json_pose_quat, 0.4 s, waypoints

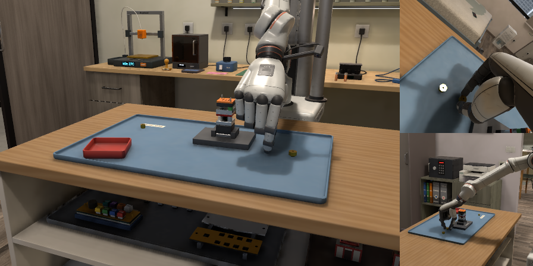R 702 152 32, 1 0 -100, 99 12 1, 4, tips 21 47 176, 22 82 178, 9 64 89, -14 60 80, -31 60 72. Base. Camera 1500 342 312, -87 -40 -30, -42 91 1
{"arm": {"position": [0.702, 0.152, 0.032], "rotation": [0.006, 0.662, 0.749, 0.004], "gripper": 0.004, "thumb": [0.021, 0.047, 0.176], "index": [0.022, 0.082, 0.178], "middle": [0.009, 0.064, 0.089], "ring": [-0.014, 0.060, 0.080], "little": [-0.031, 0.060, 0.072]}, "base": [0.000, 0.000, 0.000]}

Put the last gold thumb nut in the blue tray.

{"arm": {"position": [0.701, 0.151, 0.026], "rotation": [0.007, 0.663, 0.749, 0.005], "gripper": 0.000, "thumb": [0.022, 0.055, 0.174], "index": [0.023, 0.075, 0.176], "little": [-0.030, 0.060, 0.072]}}
